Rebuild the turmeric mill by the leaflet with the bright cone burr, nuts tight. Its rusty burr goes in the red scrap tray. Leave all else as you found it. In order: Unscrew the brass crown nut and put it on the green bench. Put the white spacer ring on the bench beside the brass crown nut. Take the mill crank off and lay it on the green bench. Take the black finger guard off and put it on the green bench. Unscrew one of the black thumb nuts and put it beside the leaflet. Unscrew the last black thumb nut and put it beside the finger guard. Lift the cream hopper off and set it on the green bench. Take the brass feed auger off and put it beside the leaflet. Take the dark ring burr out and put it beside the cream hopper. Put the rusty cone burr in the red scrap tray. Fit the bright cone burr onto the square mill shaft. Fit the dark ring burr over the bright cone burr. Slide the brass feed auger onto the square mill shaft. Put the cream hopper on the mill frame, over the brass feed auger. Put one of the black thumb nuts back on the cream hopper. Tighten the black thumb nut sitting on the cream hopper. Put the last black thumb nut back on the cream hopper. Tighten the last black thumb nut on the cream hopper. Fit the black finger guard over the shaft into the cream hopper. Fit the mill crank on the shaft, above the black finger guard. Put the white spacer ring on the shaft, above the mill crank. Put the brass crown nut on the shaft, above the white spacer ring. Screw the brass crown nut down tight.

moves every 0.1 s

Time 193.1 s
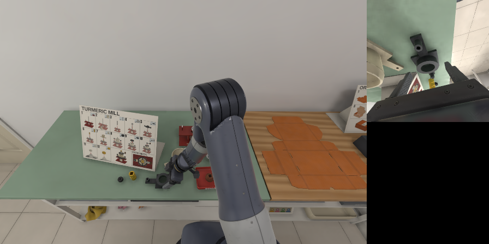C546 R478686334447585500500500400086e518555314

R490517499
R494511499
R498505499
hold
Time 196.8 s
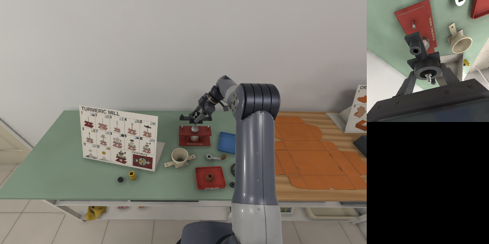C546 R516651402446584500500500400064e545564326

R501533498
R501519498
R500507498
hold
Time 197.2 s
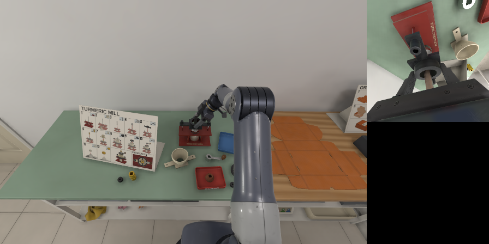C546 R516660402446584500500500400064e545568329

R501497499
hold
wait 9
R501501499
R501504500
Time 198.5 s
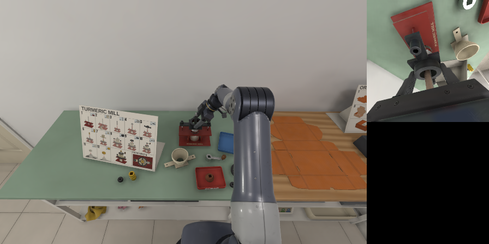C546 R516661402446584500500500400064e545569329

R501505499
R501504499
hold
R501499499500500500500
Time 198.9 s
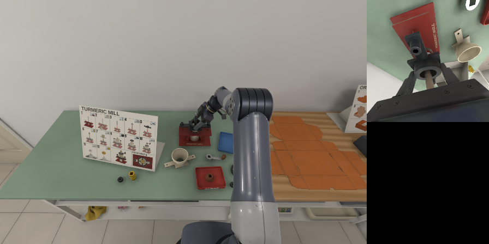C546 R516663402447584500500500400064e545570330

hold
hold
R501503499
R501510499
R500516499
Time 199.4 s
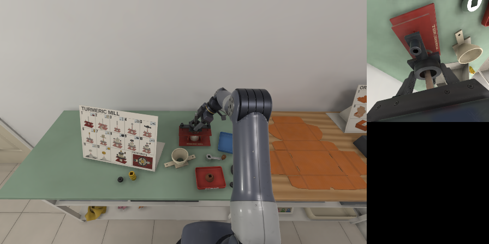C546 R516665402447585500500500400064e545571331

R500518498
R501514498
R500509498
hold
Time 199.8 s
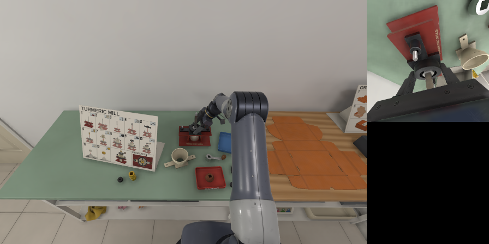C546 R516672402446584500500500400064e545575333

hold
R500502499500500500512
hold
hold
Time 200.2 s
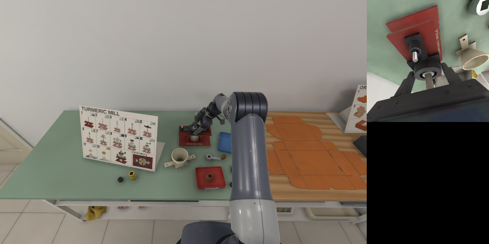C546 R516673403447585500500500400074e545575334

hold
hold
hold
R501498499
R503496499
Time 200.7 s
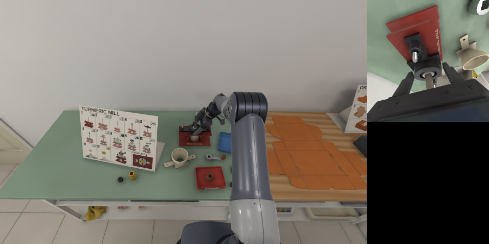C546 R516673403447584500500500400076e545575333

R509486498
R516474498
R523464499
R526458498500499499500
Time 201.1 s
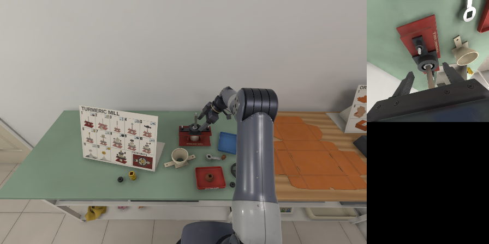C546 R524660402447585500500500400076e548570330

R522452494500494498500
R514451487500488496472
R496456477500484494500
R477463468501482493500
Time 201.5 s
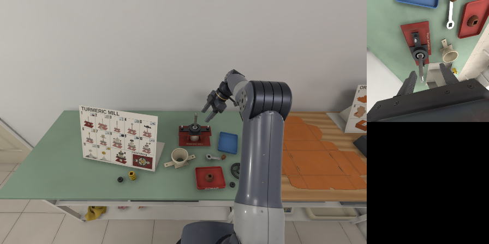C546 R526641395454588491519500402057e548561323

R463474464502481493500
R457484463502481494500
R453492464502481494500
R452496465502481494500
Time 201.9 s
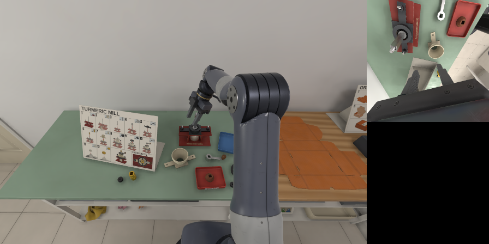C546 R507635379466593483546501411048e537550313

R452500466503481494500
R452504466504481494500
R453507468504482495500
R452510468504482495500
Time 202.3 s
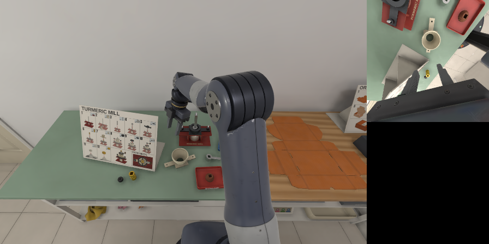C546 R486638365480596481569500428048e525546305

R451512469505481496500
R452515470505481496500
R454518472505482496500
R454522472506481497500
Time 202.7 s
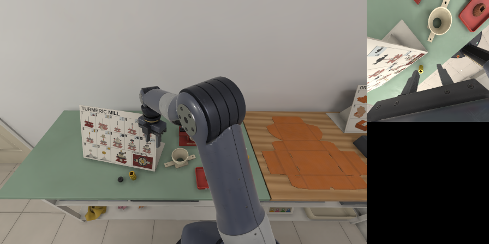C546 R464645352492599485587500451048e513547300

R456526473506481498500
R458529475506482498500
R459535477506482498500
R464539479507482499500
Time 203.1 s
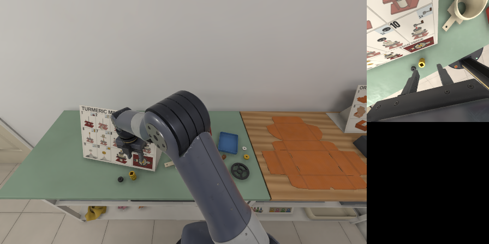C546 R446660342499600493597499478048e499553298

R472544484507482499500
R480546488506484500500
R489537494503490501500
R496525497
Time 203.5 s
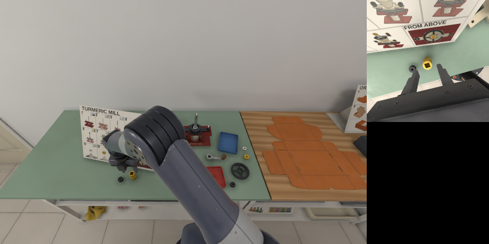C546 R438678337500600500600500497048e488562298

R500511499
hold
hold
hold
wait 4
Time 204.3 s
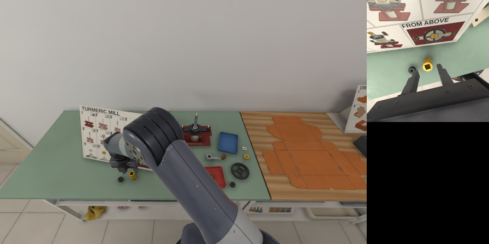C546 R438680337500600500600500497048e486564299

R501507501
R501514501
R501516501
R501514500
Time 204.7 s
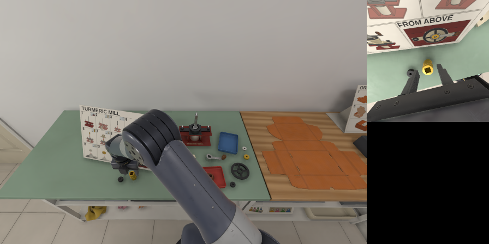C546 R438684338500600500600500497048e485567300

R501508499
R501502499
hold
R501499500500500500464
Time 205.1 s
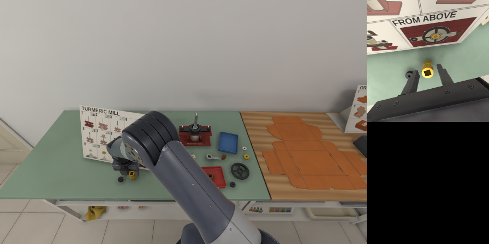C546 R438687338500600500600500497048e484568301

hold
hold
hold
hold
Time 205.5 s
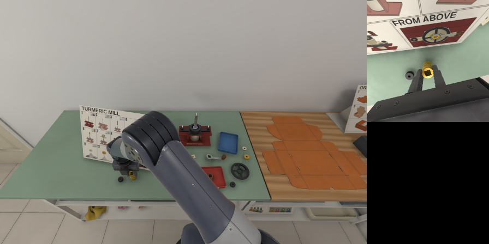C546 R438687338500600500600500497026e484568301

hold
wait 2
R500492499
R502483500
R508467505
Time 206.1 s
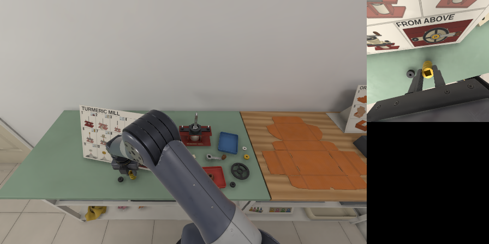C546 R438684338500600500600500497026e485566300

R515455511
R524450519
R532453525
R537458529
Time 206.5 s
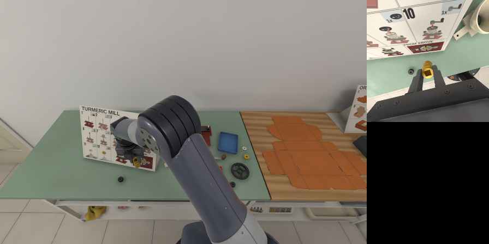C546 R448664346499600500600501497026e497555299

R539462531500499500500
R540464532
R542466532
R543468533
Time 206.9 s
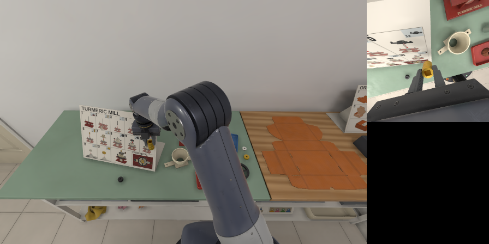C546 R465648360499600499600501498026e509549301

R543471534
R544473535500499499500
R545473535
R545476534500499500500
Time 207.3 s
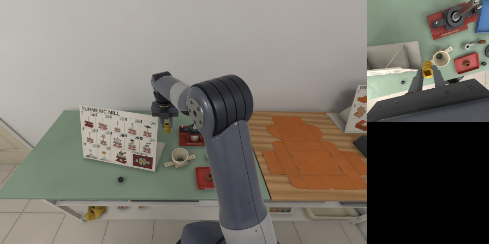C546 R484636376500600499600500499026e518548305

R545478535
R547480537
R548483536
R547489535
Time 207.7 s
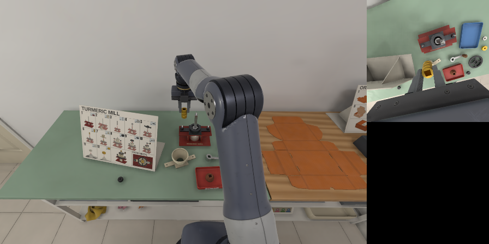C546 R504628392499600499600501499026e526552313

R542496532501499500500
R529505522
R517510512
R506507503
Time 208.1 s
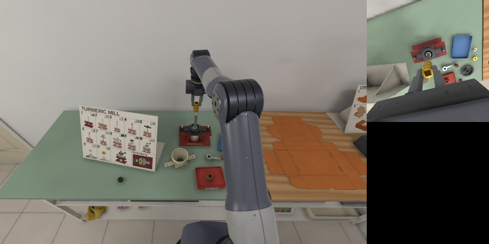C546 R517629403499600499600501500026e531559321

R502502500
hold
hold
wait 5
R501501496
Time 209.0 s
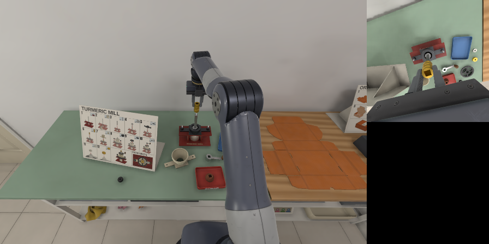C546 R517630403499600500600501500026e531559321

R502504494
R501509495
R501514498
R501513499
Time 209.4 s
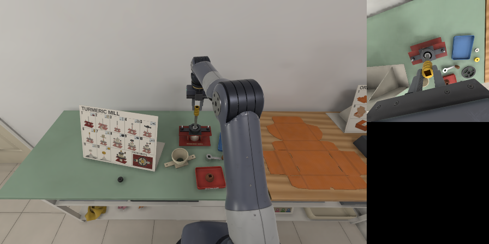C546 R517635402499600500600501500026e532559321

R501508498
R500503498
hold
R501501498
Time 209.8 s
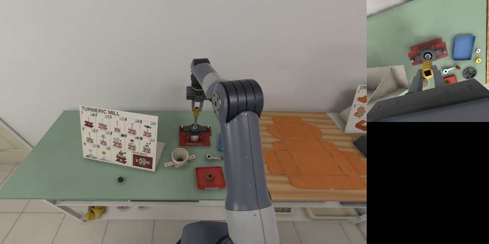C546 R517637402499600500600501500026e531559321

hold
R501501498
R501507497
R501516497
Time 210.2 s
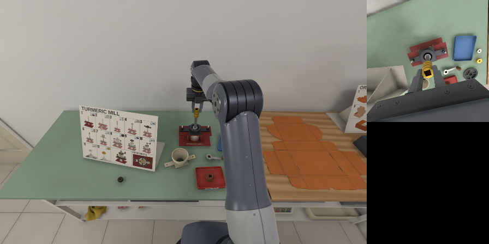C546 R517640402499600501600501500026e531559321

R501528498
R500538498
R500539497
R501533497
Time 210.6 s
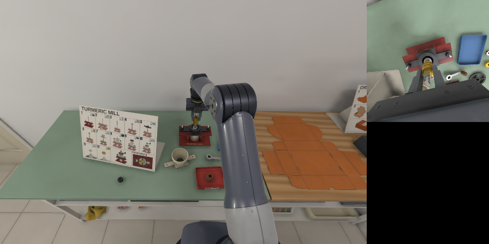C546 R517655402499600500600501500026e531563324

R501523497
R501514497
R500505497
hold
hold
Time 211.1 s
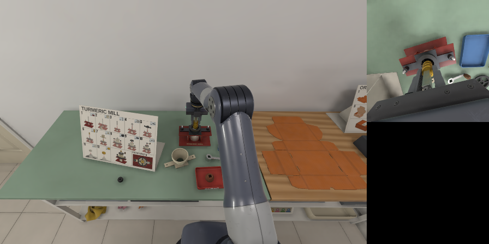C546 R517660402499600500600501500026e530566326

R500501497500500500511
hold
hold
hold
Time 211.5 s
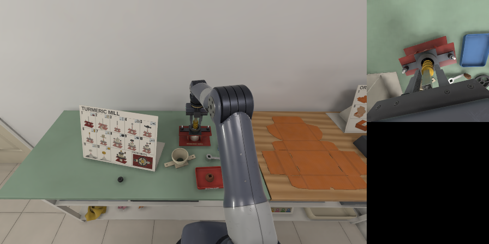C546 R517661402499600500600501500037e530566326

hold
hold
R501493499
R501484499
R501469499
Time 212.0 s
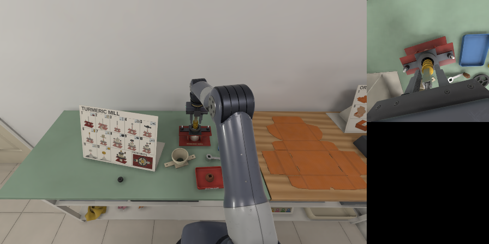C546 R517658402499600500600501500037e530565326

R502458499
R502458499
R500466498500500500540
R496485491499499500540
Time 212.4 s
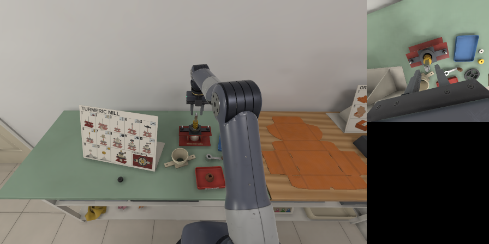C546 R517641401499600500600501500042e531559321

R492503483500498500540
R486518473500495500540
R481527464500491500540
R479532460500489500540
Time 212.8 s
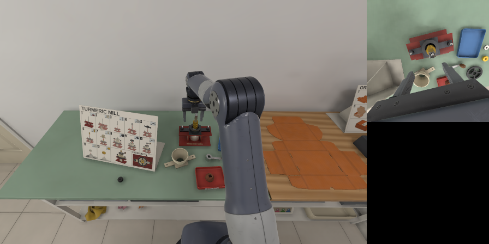C546 R512648391499600500600501508078e529554316

R479534459500488500532
R479535460500488500500
R480536460500489500500
R481535462500490500500
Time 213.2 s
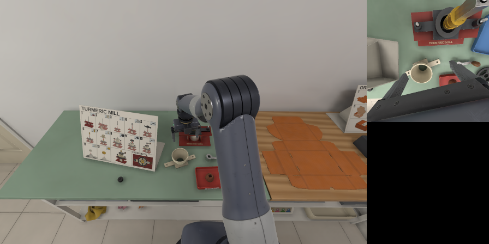C546 R502664373500600500597500525110e523552312

R483532466500491500500
R488525476500494500500
R493518485
R498508494
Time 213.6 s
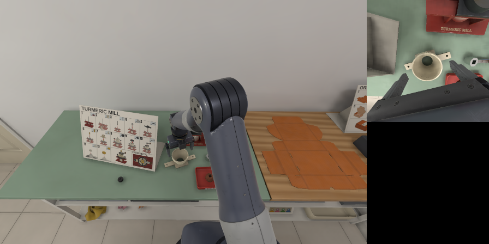C546 R497676363500600500594500534110e518553312

hold
hold
hold
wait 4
R500509498
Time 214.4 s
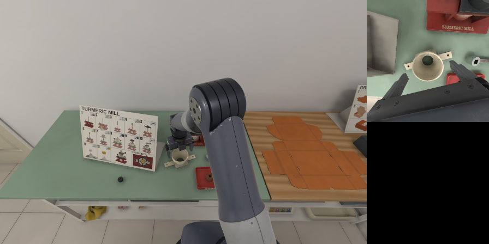C546 R497676362500600500594500534110e518554312

R500518498500501500500
R501520498
R501516499
R501509499
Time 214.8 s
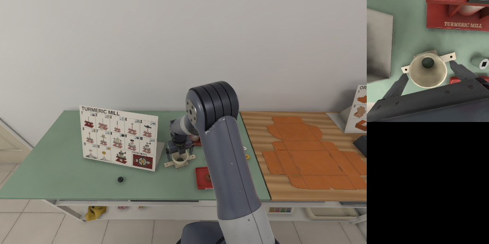C546 R496684362500600500594500533110e516558316

hold
hold
R501499499500500500464
hold
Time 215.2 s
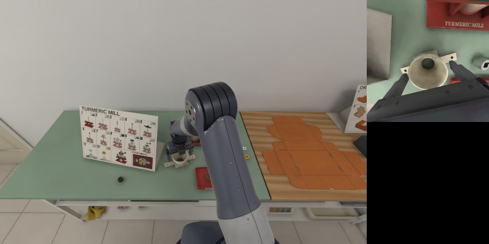C546 R496685362500600500594500533104e516559316

hold
hold
hold
hold
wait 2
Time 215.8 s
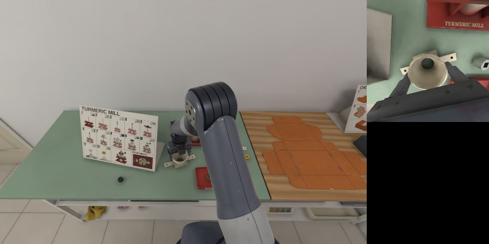C546 R496685362500600500594500533087e516559316

R501493499
R501483500500501500500
R502466501501503500500
R503451503500504500500
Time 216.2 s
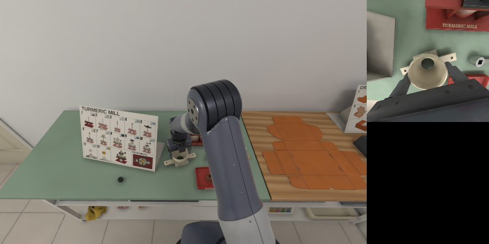C546 R497677362501600500595499531087e518554312

R505443508500506501500
R508442513500507501500
R511443518500507500500
R513444522500508500500
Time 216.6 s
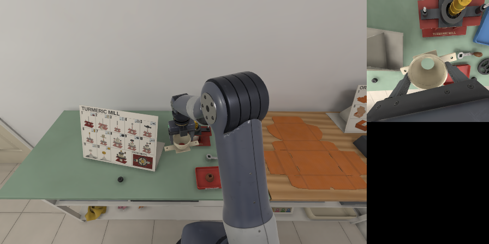C546 R499653368500600500598500522087e524546304

R516448527500508500500
R518451531500507500500
R520455535500507500500
R522459538500507500500
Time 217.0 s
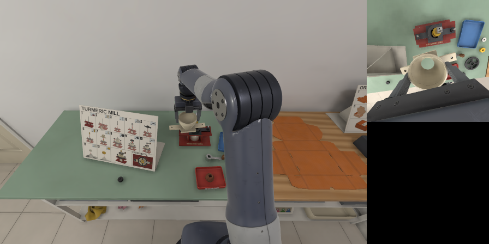C546 R507631382500600499599500511087e528546305

R524469541500507500500
R525479543501507500500
R520499534501505500500
R513517522501503500500
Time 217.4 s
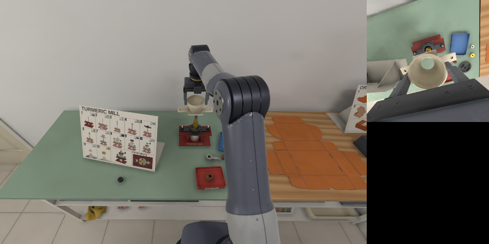C546 R516623399500600499600500501087e531555317

R506534510
R502545502
R500548499
R500546498
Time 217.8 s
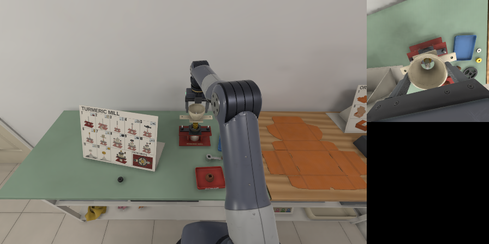C546 R517642402500600499600500500087e531560322

R501533498
R501518498
R501507499
hold
